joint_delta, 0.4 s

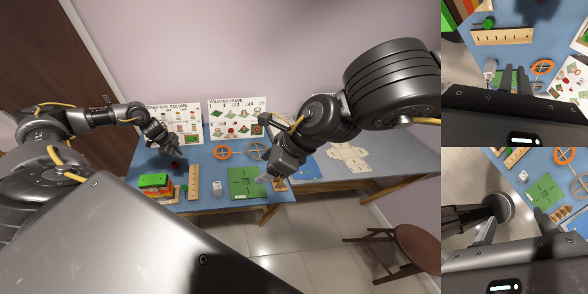R joints 108 9 -86 122 -68 12 -66, 373 35 482, -3 33 -94, 100 8 0, 74. L joints 47 75 -65 110 -59 -7 45, 425 436 233, 20 -26 -94, 94 33 11, 11. Torso joints 929. Base. Head 28 50. Camera 119 37 841, 57 30 -77, 47 -88 0

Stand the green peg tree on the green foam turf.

L499500500500501500500535 B500500500
